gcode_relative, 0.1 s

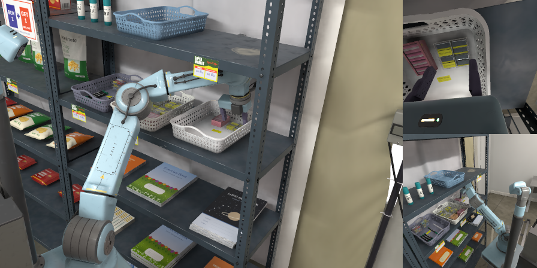R 633 -20 48, 31 2 -95, 28 -96 7, 69. Base. Camera -257 -761 574, 61 65 -45, 74 -67 5

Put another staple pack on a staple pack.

G91 G1 X3.6 Y0.1 Z-2.2 A0.9 B1.1 C-0.7 S68.8
